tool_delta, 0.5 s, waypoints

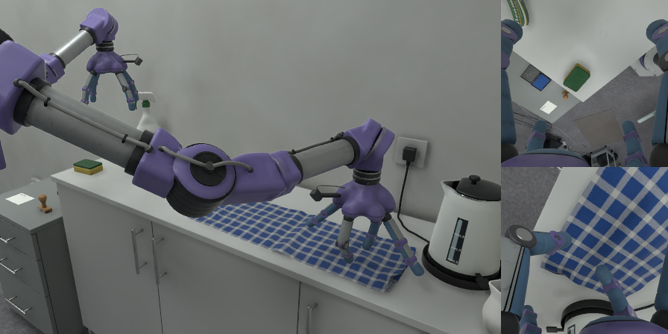R 258 537 819, 1 100 0, 72 -1 70, 56, tips 0 -38 179, 143 0 160, 0 37 179, -144 0 160. L -503 327 1451, 0 100 0, 82 0 -57, 195, tips 0 110 179, 110 0 179, 0 -110 179, -110 0 179. Camera 600, 0 37 93, 100 0 0

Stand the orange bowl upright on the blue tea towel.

R515498499500501497499t500500500i504500496m500500500r497500497 L500500500
